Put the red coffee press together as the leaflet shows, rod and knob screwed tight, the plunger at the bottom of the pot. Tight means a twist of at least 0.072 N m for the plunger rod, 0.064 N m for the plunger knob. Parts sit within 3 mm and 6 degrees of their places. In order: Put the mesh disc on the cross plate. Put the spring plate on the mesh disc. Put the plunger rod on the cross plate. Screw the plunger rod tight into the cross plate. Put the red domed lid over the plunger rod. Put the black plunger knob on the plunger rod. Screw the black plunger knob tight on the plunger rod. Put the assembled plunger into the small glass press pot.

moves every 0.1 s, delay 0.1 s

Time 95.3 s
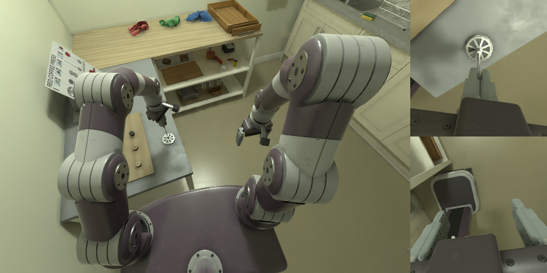C558 R548652337500600499598500522094e543537298 L449665369500600500560500580005e449563314

L499503498500558500500
L499503497499557500500
L499503497499558500500
L499503497500558500500
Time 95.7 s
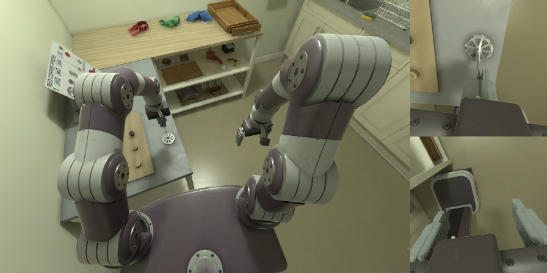C558 R547652337500600499598500522094e543537298 L449665369500600501600500507005e449564314

L499503497500558500500
L499503497499558500500
L499503498499558500500
L498503498500558500500
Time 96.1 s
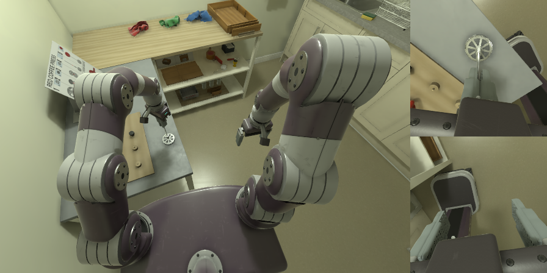C558 R547651337500600499598500522094e543537298 L449665369500600500570500429005e449564314

L498503498500558500500
L498503498500558501500
L498503498500558501500
L499503498500558500500
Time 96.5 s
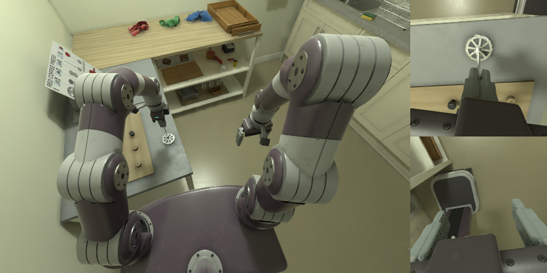C558 R547651338500600500598500522094e542537298 L449665369500600500491500400005e449564314

Re500500499 L499503498500558500500e500499503
L499503498500558500500
L499503499500558500500
L499503499500554500500
